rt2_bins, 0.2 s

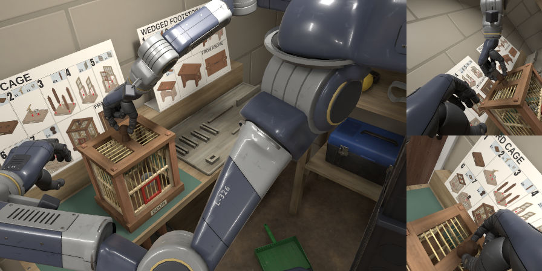R 550 147 267, 4 0 -100, 96 27 4, 13, tips 18 28 124, 15 67 125, 7 45 70, -10 42 62, -22 41 56. L 518 356 307, 25 -51 -82, -36 73 -57, 34, tips 15 -22 124, 21 -71 126, 4 -71 126, -13 -72 122, -28 -74 109. Base. Camera -2 604 751, 44 -66 -61, -85 -52 -5

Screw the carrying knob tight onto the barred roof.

0 128 128 128 128 128 128 206 126 126 128 128 130 128 128 128 128 128 128 128 128 128 128 128 128 128 128 128 128 162 128 128 128 128 128 128 128 128 128 128 128 128 128 128 128 128 128 128
